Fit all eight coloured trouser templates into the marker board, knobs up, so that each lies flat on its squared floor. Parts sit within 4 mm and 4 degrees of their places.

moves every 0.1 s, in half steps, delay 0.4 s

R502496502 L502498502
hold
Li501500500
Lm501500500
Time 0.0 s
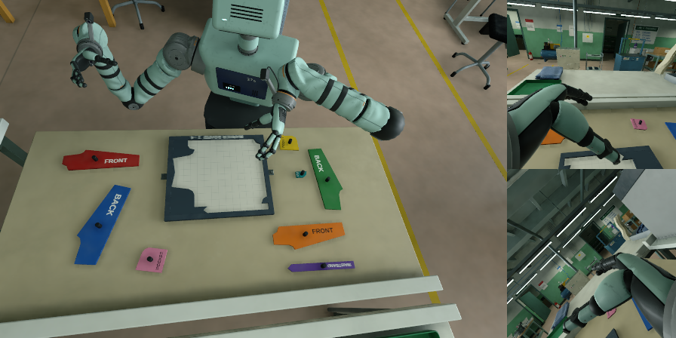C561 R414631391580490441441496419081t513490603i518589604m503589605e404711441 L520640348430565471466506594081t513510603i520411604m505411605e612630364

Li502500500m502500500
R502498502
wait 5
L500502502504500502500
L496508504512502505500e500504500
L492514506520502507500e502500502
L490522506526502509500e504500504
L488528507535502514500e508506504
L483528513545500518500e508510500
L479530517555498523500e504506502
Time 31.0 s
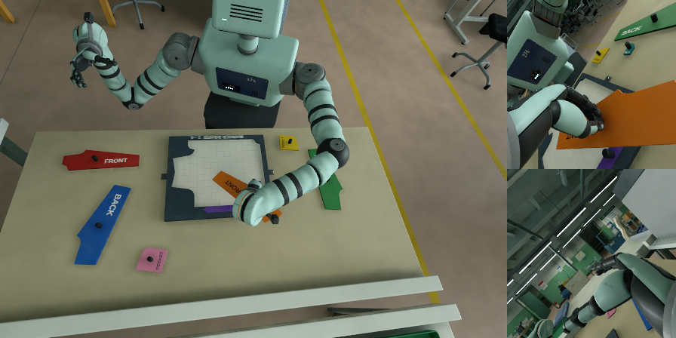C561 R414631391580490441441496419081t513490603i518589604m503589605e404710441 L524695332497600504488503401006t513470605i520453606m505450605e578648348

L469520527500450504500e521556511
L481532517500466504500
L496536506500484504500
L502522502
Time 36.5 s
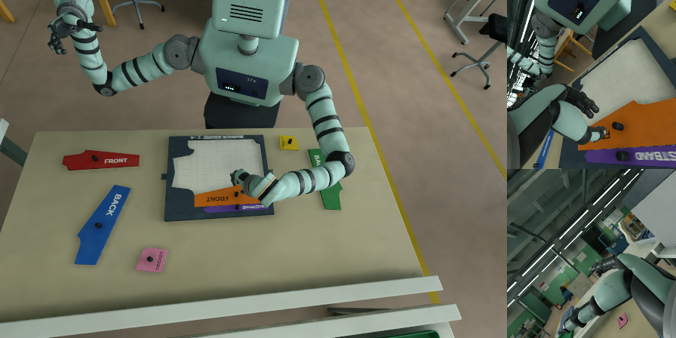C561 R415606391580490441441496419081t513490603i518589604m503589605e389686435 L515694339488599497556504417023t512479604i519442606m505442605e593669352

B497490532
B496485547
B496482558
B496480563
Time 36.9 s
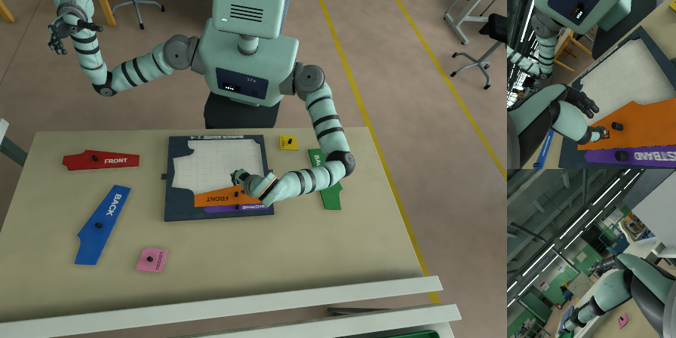C561 R415606390581490442442496419081t513490603i518589604m503589605e389686435 L515694339488599497557504418023t512479604i519442606m505442605e593669352

B496480563
B496482557
B496485546
B497490532
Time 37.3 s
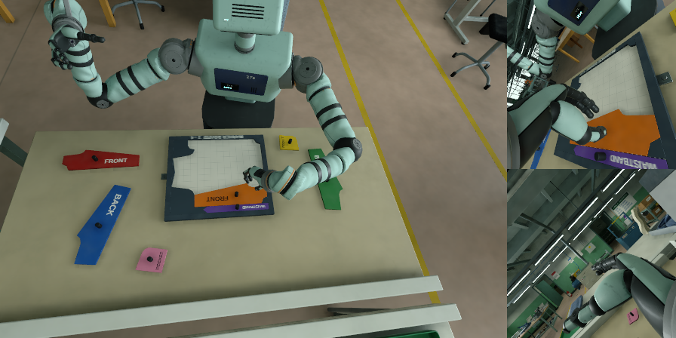C561 R421606378589490455455496411081t513490603i518589604m503589605e388686420 L528694343489599495569504427023t512479604i519442606m505442605e601669365

B499495515
hold
hold
hold
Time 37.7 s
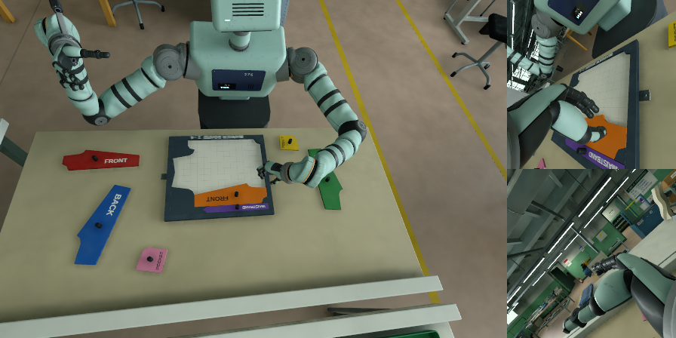C561 R429606365595489471470496405081t513490603i518589604m503589605e390686399 L540694349490599493580504440023t512479604i519442606m505442605e610669386

L500496504
hold
hold
hold
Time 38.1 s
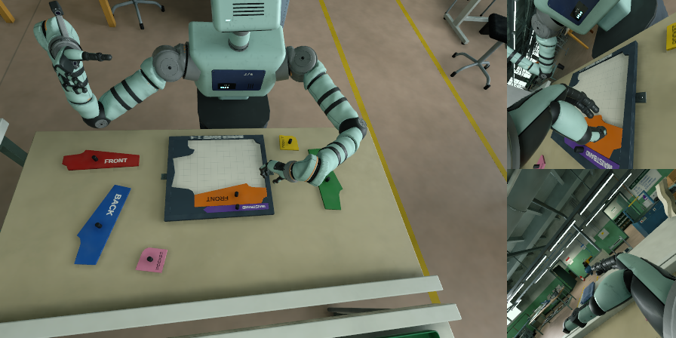C561 R429606365595490471471496404081t513490603i518589604m503589605e390686398 L541695349490599493580504440023t512479604i519442606m505442605e610669387

L528498501494484500500
L554498501490468498500
L568498503486458499500
L572498503482450501500
L574498506484446501500
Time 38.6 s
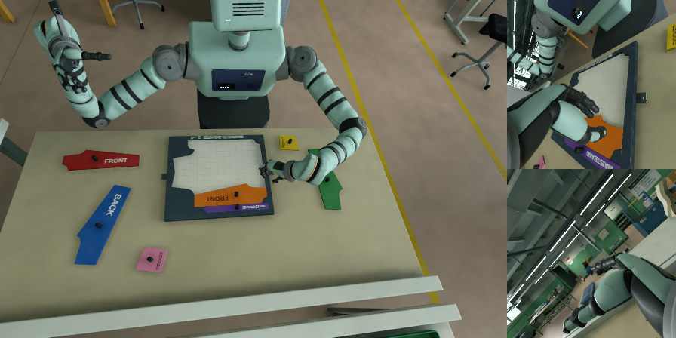C561 R429606365595490471471496404081t513490603i518589604m503589605e390686398 L541694349490599493580504440023t512479604i519442606m505442605e610669387

L572500507488446503500
L570500509492446508500
L570500511498444510500
L569502515500444510500e532510576
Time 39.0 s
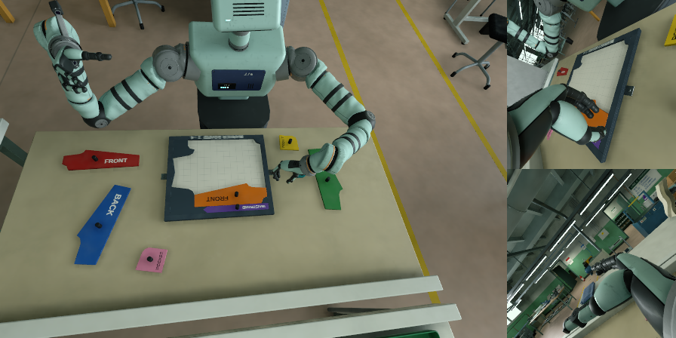C561 R429606365595490471471496404081t513490603i518589604m503589605e390686398 L556694348496597478596498473023t512479604i519443606m505442605e627672404

L567502517500444508500e526508575
L567502519504444508500
L565504519508446510500
L565510521514448511500
